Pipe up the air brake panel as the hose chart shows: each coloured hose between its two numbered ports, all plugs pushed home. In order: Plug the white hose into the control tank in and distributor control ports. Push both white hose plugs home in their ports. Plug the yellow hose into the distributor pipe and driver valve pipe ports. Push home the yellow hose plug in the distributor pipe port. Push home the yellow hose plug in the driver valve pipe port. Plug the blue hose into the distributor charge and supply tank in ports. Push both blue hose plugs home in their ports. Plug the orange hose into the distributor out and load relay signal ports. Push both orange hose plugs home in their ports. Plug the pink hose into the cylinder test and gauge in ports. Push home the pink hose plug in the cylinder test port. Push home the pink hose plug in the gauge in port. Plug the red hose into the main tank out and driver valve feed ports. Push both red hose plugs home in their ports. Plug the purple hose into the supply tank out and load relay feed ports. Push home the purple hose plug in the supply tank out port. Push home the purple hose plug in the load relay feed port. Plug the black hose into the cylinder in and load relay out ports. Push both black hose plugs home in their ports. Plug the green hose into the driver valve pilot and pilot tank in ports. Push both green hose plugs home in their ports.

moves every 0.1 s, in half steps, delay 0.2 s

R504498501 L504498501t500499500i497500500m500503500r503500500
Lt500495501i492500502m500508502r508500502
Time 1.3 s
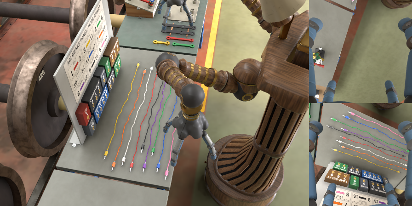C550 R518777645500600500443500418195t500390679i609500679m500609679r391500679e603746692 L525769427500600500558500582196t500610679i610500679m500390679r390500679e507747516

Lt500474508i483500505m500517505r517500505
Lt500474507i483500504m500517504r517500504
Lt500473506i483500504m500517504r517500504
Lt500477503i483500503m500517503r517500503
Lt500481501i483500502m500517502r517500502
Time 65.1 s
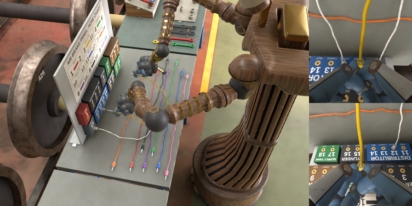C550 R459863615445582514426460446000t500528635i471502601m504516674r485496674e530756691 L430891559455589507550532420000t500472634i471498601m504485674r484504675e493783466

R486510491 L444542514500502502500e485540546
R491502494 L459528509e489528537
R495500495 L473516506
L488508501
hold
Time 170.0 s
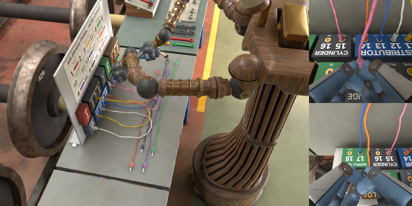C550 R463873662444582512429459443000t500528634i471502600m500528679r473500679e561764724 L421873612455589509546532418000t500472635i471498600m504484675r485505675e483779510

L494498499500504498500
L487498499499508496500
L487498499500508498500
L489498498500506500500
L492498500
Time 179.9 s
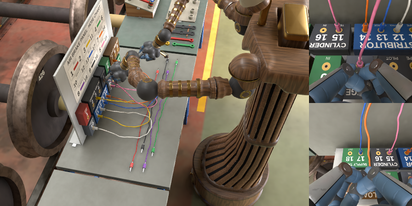C550 R464874662444582513428459444000t500528634i471502600m500528679r473500679e561765724 L416872613444582512542541419000t500472636i471499600m500472679r473500679e483780509

R515512503500530502500 L591460464500472500500e502476491
R515510503502530500500 L589474457500466498500e501488504
R515510503502530500500 L574488445498462498500e500494502
R513512503502532500500 L560500434498462498500e501500494
R515514503502532500500 L541514422498462498500e500512482
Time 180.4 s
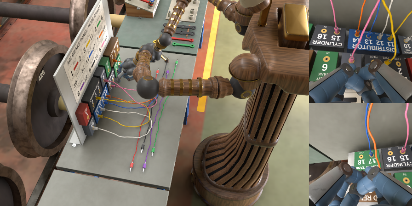C550 R467877664449582526416459465000t500528635i471502600m500528679r473500679e556771722 L437861604442582501558542430000t500472635i471498600m500472679r473500679e484772504

R515512503502530500500 L526524409498462498500e501518475
R515510503500530500500 L516534401500462498500e503524465
R515512503500532500500 L509538400500464500500e505526456
R515512505502530500500 L505538399498464500500e506528454
R515514505502530500500 L505538399498466498500e508530451
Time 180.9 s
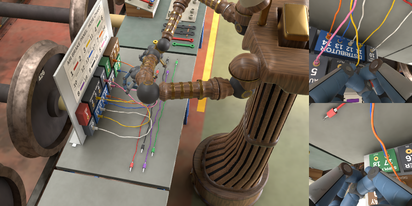C550 R471880666459582540409459491000t500528634i471502600m500528679r473500679e551778718 L447866582446582481579541454000t500473636i471499600m500472679r473500679e484774496

R514514507502530500500 L503536401498466498500e509526455
R514516507502530500500 L503538401500466500500e511528455
R517520504500532500500 L505538401500466500500e514528450
R514516507500532500500 L503534401500466500500e516530452
R516520507500530498500 L503538401498466498500e518528449
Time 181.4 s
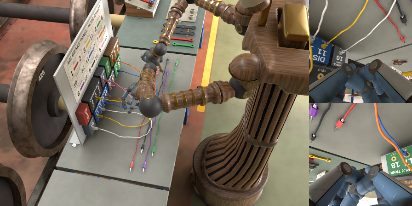C550 R476885669473582550410459518000t500528636i471502600m500528679r473500679e546785714 L448877553455582464589541482000t500472635i471498600m500472679r473500679e487781482

R516520507502530500500 L503536401498466500500e519524453
R516526507502530500500 L504538403500466500500e522528450
R516528509500530500500 L504540403500468500500e523532454
R516532509500530500500 L502544405498470500500e523530456
R517538511500530500500 L506550411500472500500e523532462
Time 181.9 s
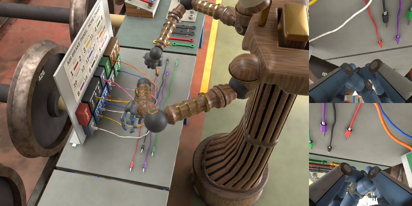C550 R480891671489582556420459543000t500528634i471502600m500528679r473500679e543794711 L449887525470582452591541512000t500472634i471498600m500472679r473500679e493788466

R519546510500530500500 L504556415500474500500
R519552510500526500500 L504560422500476500500
R514552509502520500500 L504560434500480500500
R512548508502514500500e497534484 L503552446500486500500e512532489
R511538504500508500500e498522488 L504538462498490502500e505522497
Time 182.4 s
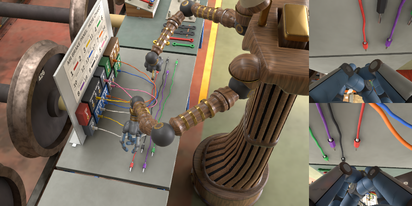C550 R485903674506582557435460565000t500528636i471502600m500528679r473500679e543806708 L450903500484582445584540536000t500472635i471498600m500472679r473500679e501797454

R507524503498504502500 L503524477498494502500e504516499
R505512503 L504510489
R505502503500500500500 L503500497500500500500
hold
hold
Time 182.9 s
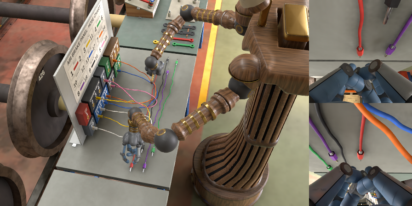C550 R487913675510582557441459569000t500528635i471502600m500528679r473500679e544812707 L451913490489582443580541543000t500472634i471498600m500472679r473500679e504803451

hold
hold
L500498502
R503500503 L501498504
hold
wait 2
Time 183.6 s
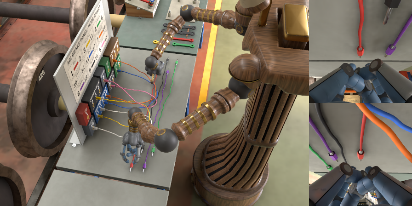C550 R487913675510582557440459569000t500528634i471502600m500528679r473500679e544812707 L451913491489582444580541543000t500472636i471499600m500472679r473500679e503803452

R500518500500502500500 L505518505
R500540498500504500500 L506538511
R500542500 L504540509
R500530500498502502500 L501530504
R502514500e496506493 L502516502
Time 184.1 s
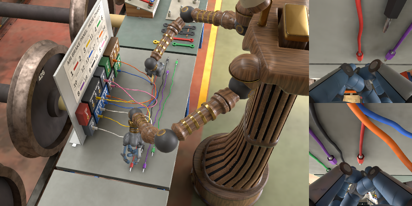C550 R487917675511582557441460570000t500528636i471502600m500528679r473500679e543815705 L451917492489582444580541543000t500472635i471498600m500472679r473500679e503806453

hold
hold
L502496502502500500500
hold
L502498500m500507500r507500500
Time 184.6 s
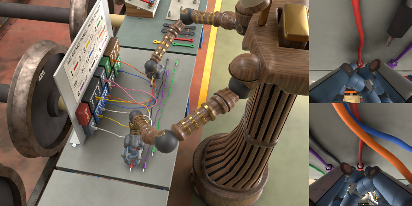C550 R487922675511582556442459571000t500528634i471502600m500528679r473500679e543817704 L451922492489582443580541543000t500472634i471498600m500472679r473500679e503809454

Lm500512495r513500494
Lm500515493r515500493
L502498502m499515492r515500492
Lm497514492r514497492
Lm494514491r514494491
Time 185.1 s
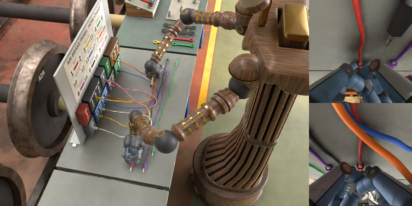C550 R486922675511582556442460571000t500528636i471502600m500528679r473500679e543817704 L451922492489582444581540544000t500472635i471498600m502480676r481502676e503809454

Lm493513492r512493492
Lm492512493r511493493
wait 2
Rm500493500r507500500
Rm500486494r515500493
Rm500485492r515500492
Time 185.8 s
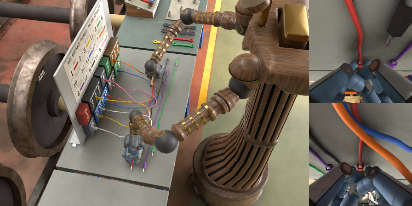C550 R486922675511582556442460571000t500528635i471502600m500528679r473500679e543817704 L451921493489582444581540544000t500472635i471498600m504484674r485504674e503809454

Rm499485492r515500492
Rm496486491r514503491
Rm492486491r514506491
Rm491487492r513507492
Rm490489493r511508493
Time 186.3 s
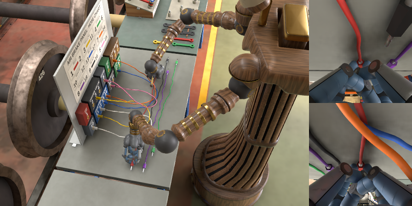C550 R486921675511582556442459571000t500528634i471502600m504516674r484496674e543817704 L451921493489582444581540544000t500472634i471498601m504484674r485504674e503809454

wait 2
R506478501504500499500 L506478499496500501500e491488508
R512452499508500498500 L512452498492500502500e489470504
R521428493512500498500e484462499 L521426493488500502500e490458500
R534412487516500497500e465426491 L532412487484500503500e493452495
R547410480516498497500e451392480 L544410478484500503500e501450485
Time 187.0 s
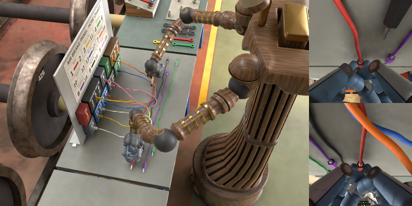C550 R487916675511580558442458570000t500528634i471502601m504516674r484496674e543815705 L452917492489580442580542542000t500472634i471498601m504484674r485505674e503806454

R557416471514500497500e453388473 L555418470486500503500e509450474
R572432462509500496500e460406468 L565434460490502502500e519460465
R583448456505500497500e471430469 L574448452492502500500e529466455
R588460451503498497500e479460476 L579460446496502499500e538466449
R584466445499496496500e474458467 L577466447500504498500e544462446
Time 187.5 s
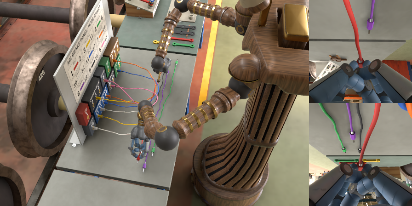C550 R501894668511573568440451563000t500528635i471502600m504516673r485495674e533789701 L465894485484573434579549536000t500472635i471498600m504485674r485505674e505791446

R563454440497490497500e474452463 L559452453502510498500e548448447
R534436438496484499500e481454469 L532436460503518497500e549432453
R493428448494480499500e490450480 L496426480505524497500e542420467
R457428462492476500500e496436482 L464424502508526498500e531422483
R439436464490474500500e495412468 L449432521510528498500e523434491
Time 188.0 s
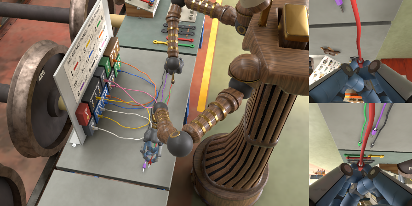C550 R519881652504573568434451557000t500528634i471502601m504516673r485495674e528775693 L481881472479574436583548528000t500472634i470498601m504485674r485505674e519777430

R438448460490474502500e494422464 L450446533512532497500e521448493
R445458452490474502500e497454474 L457458540512534499500e521460492
R452470449490474502500e497476484 L464468542514534499500e523474491
R457476450491474504500e495486487 L469474545514534499500e522482489
R461482449489476506500e495508497 L472480549515536501500e520488488
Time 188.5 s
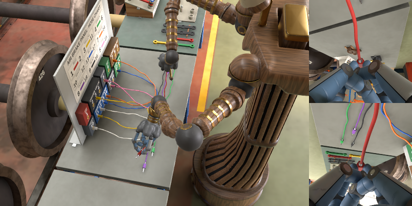C550 R503865640488579560422455543000t500528635i471502600m504516674r485495674e526756686 L468865478464580452589545507000t500472634i471498601m504485674r485505674e527759427

R463486449489476504500e494516499 L474484552516536501500e522494487
R464490448489476504500e494510491 L476488552516534501500e519500486
R464492444489476506500e491506488 L481490545515530501500
R462494438489474504500e491504486 L486492538513524501500
R456494430487470505500e491506486 L493498524508514500500
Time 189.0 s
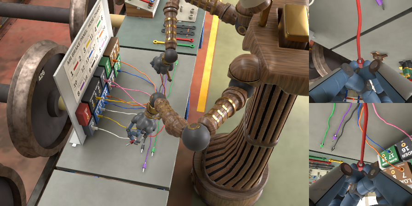C550 R491861624472583548415456528000t500528634i471502601m504516674r485495674e525756683 L459860492453585477588545484000t500472635i471498600m504485674r485505674e533755424

R453494424485466507500e491512488
R452494420485466507500e491510488
R453496422483466506500e494512489 L503498505502504502500
R456494430485470505500e492518493 L494496522506514501500
R462494438487474507500e493518495 L486494540510524500500
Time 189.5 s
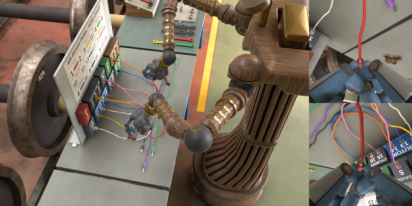C550 R477859603457586528412454508000t500528634i471502601m504516673r485495674e522758678 L457860498450586487586546476000t500472634i470498600m504485674r485505674e534755422

R464498444487476505500e495514495 L478494550514530499500
R462498447489476504500 L474496552516534499500
R458498446489476504500 L470496553516534501500
R456500446489474504500e493524495 L468496554516534501500
R450500445487474507500e492524491 L465500555514536499500
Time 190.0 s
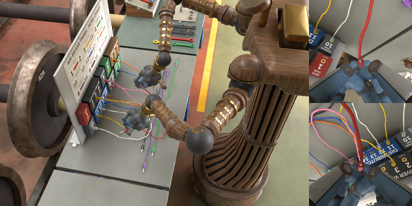C550 R465859584450586507414450491000t500528635i471502600m504516673r485495674e520761675 L451859509450587507579548462000t500472634i471498601m504485674r485505674e535757421

R441502445487474507500e489530486 L458502552515534501500
R431508447489474504500e488532482 L445504550515532501500
R422510451491474504500e487534478 L434508547513532501500
R412516460491478506500e486540474 L425514541511526502500
R406522471491482506500e486544470 L419522534509520502500
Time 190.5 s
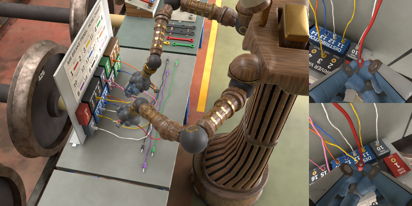C550 R448860567447584486420446475000t500528634i471502601m504516673r485495674e517767671 L439860524457584534564554446000t500472634i471498601m504485674r485505674e529759425

R406530483493486506500e485550466 L416530530507514503500
R409534495495490505500e487550466 L416534526505510503500
R421534504497494503500e489544466 L427534522
R435532512498496502500 L440530517500502502500
R456524513 L458522513
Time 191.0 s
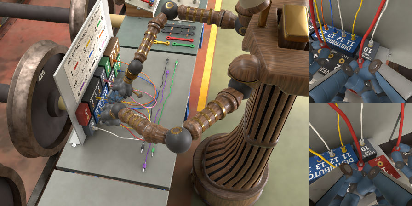C550 R422867559448581473427441465000t500528634i471502601m504516673r485495674e513778662 L416867533464581547552559439000t500472635i471498600m504485674r485505674e515775434

R475516509 L473516508
R489506506 L489504504
hold
R505498503
hold
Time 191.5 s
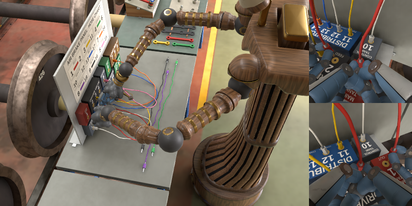C550 R410873560448581472428441464000t500528635i471502600m504516673r485495674e512784657 L405873536464580548551560438000t500472634i471498601m504485674r485505674e509784441

hold
hold
hold
R505498503
hold
hold
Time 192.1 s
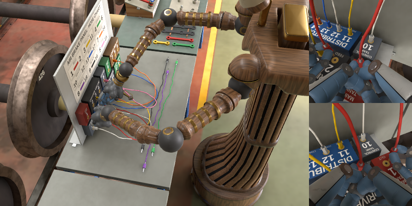C550 R410873561448580472428441464000t500528634i471502601m504516673r485495674e512785657 L405873536464580548551560438000t500472634i471498601m504485674r485505674e509784441

hold
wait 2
R495498503502500508500 L495498503497504497500
R486500503503500514500 L487498505497508495500
R486502503503500514500e497504486 L487498507499508494500
R491500504502500512500 L491498506499506496500
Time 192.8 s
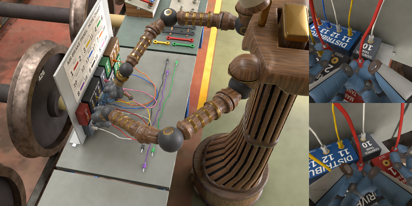C550 R409873561446579472429439464000t500528634i471502601m504516673r485495674e512785657 L404873536465581547551559437000t500472634i471498601m504485674r485505674e508784442

R493496504 L493496504
R493496504 L495496503500502500500
R493496504 L493498506
R493498504 L491498506e486506519
R489498504 L487496505
